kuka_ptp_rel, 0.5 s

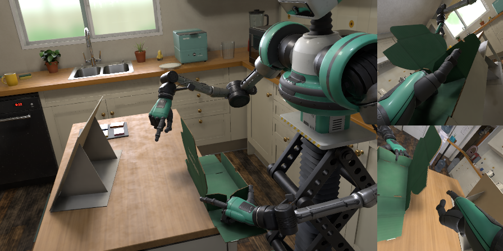R joints 26 34 -9 98 63 -87 -38, 492 -238 999, 0 -1 -100, 56 83 -1, 0, tips 38 83 86, 27 144 97, 5 39 65, -9 33 62, -18 30 65. L joints -22 18 0 105 89 -46 -81, 363 127 839, 32 -46 -83, -55 62 -56, 0, tips 112 -64 45, 21 -43 63, 6 -46 60, -20 -145 97, -24 -37 54. Torso joints 360. Base. Camera 602 919 1516, -16 -91 -39, -98 20 -8

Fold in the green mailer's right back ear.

R: PTP_REL {A1 6.38, A2 0.13, A3 -5.21, A4 -18.37, A5 6.90, A6 -3.70, A7 -28.65}
R: SET_ring({ring_x -0.7, ring_y 3.0, ring_z -1.9})
R: SET_little({little_x -1.2, little_y 2.7, little_z -4.7})
L: PTP_REL {A1 0.19, A2 0.23, A3 -0.04, A4 -0.15, A5 0.18, A6 -0.51, A7 -0.25}
